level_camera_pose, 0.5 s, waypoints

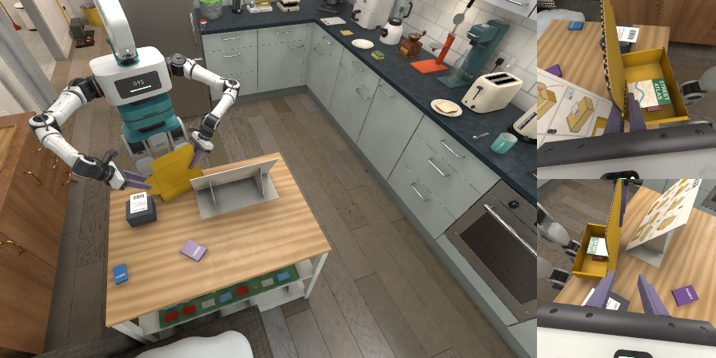R -519 912 740, 46 80 39, 64 0 -77, 50. L -375 998 928, -47 79 -39, -64 0 77, 9. Base. Camera 1913, 2 76 65, 100 -2 0
R370728435546580539564500423050 L406749482453579461436500577009 B500500500

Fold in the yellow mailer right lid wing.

R371747434546580539564500423050 L406749482453579461436500577000
